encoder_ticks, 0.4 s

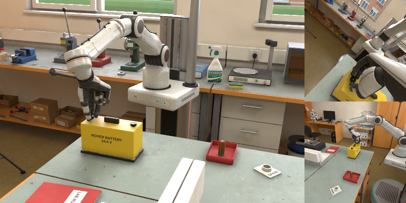R joints -7 53 54 -61 142 115, 646 34 158, 1 1 -100, -96 -29 -1, 22, tips 22 46 175, 35 89 177, 9 89 177, -14 61 79, -31 60 72. Torso joints 525. Base. Camera 1651 927 686, -81 -48 -33, -52 85 2
1965,2646,2660,1357,3658,3357,22,22,46,175,35,89,177,9,89,177,-14,61,79,-31,60,72,525,0,0,2048

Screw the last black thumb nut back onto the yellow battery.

1874,2479,2945,1334,3256,3199,23,22,44,177,34,90,178,9,90,177,-14,61,83,-31,59,74,525,0,0,2048
